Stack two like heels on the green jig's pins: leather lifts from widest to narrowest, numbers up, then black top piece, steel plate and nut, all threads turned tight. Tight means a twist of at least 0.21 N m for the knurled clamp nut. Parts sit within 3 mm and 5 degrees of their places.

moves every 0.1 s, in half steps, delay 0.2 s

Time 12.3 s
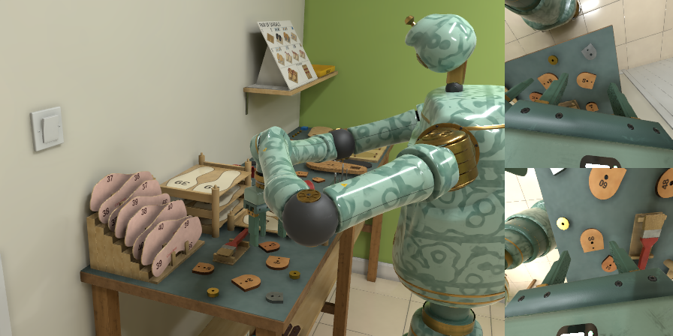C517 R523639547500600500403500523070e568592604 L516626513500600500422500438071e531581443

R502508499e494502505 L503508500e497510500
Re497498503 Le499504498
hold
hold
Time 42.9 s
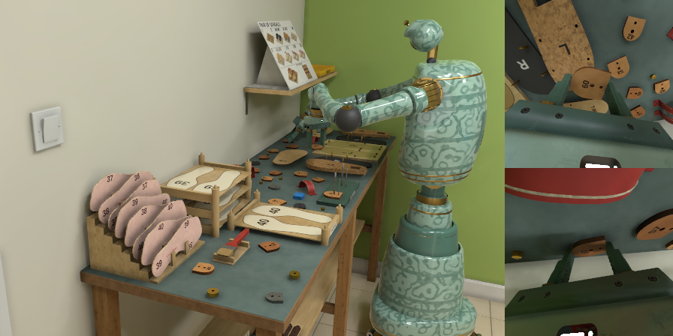C517 R548657878437578503496500400057e654603877 L570635757500600500420500440061e588590688

R552436485497500500500
R569442476492506499500
R574454469485514497500
R565470466472526495500
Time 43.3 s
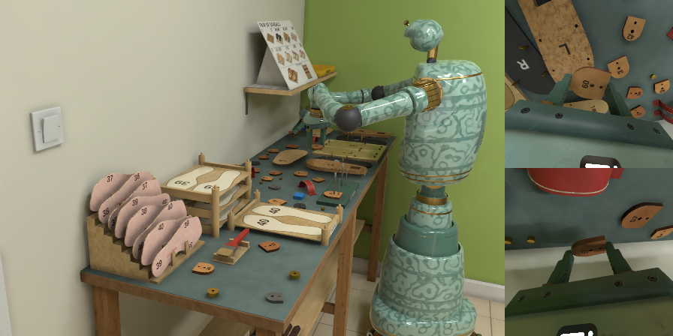C517 R556645876437578502496499400057e661599885 L570635757500600500420500440061e588590688

R551482465460538492500
R538490468446554488500
R530494470437566487500
R525494471432576484500
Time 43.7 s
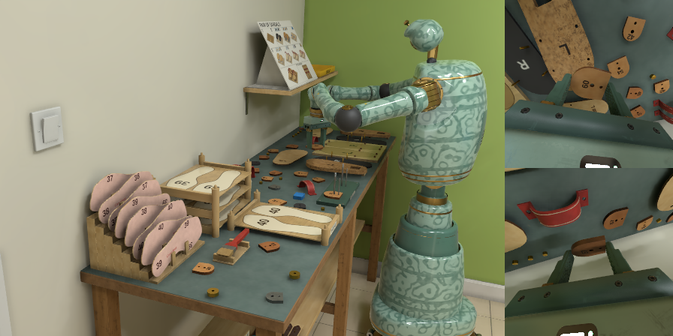C517 R569639869440580498474478406057e671597891 L570635757500600500420500440061e588590688

R522494471428584482500e503494503
R522494471427590478500
R524494472425594477500
R525494471430592475500
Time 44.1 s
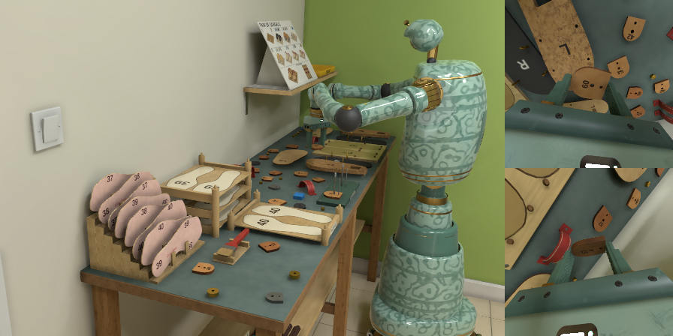C517 R573638864445583491433449446057e673597892 L570635757500600500420500440061e588590688

R525494471433590473500
R525494471437584472500
R522492471443578472500
R524492472447572471500
